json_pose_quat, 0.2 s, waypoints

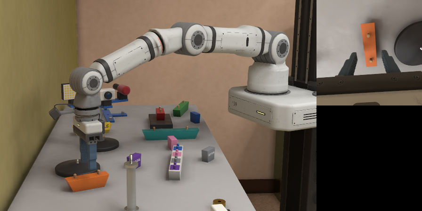R 799 179 77, 0 0 -100, 2 -100 0, 54. Base. Camera 1187 1431 533, -42 -88 -22, -90 43 0
{"arm": {"position": [0.799, 0.179, 0.077], "rotation": [0.000, 1.000, 0.009, 0.001], "gripper": 0.054}, "base": [0.000, 0.000, 0.000]}

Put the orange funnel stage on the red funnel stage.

{"arm": {"position": [0.798, 0.179, 0.074], "rotation": [0.000, 1.000, 0.009, 0.002]}}
